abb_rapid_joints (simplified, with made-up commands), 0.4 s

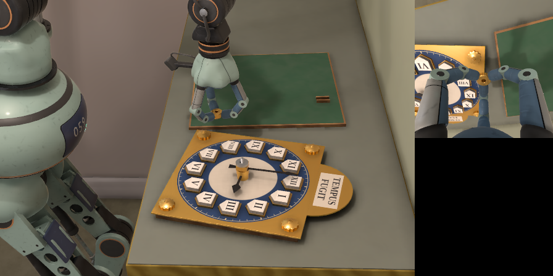R joints 8 23 119 2 31 -63, 403 -59 58, -1 0 -100, 60 80 0, 18, tips 0 -17 132, 14 8 131, -15 8 132. Torso joints 287. Base. Camera 597 -1147 781, -16 80 -57, 99 16 -5
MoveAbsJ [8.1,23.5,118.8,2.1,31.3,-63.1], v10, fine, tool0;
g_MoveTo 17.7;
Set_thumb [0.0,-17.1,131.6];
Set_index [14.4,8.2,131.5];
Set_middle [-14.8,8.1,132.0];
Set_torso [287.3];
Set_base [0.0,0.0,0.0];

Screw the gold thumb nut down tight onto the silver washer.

MoveAbsJ [12.3,24.8,114.1,2.6,34.9,-85.9], v100, fine, tool0;
g_MoveTo 2.7;
Set_thumb [0.0,-10.6,127.9];
Set_index [4.9,2.8,125.0];
Set_middle [-4.7,2.8,125.4];
Set_base [0.0,-0.2,0.0];
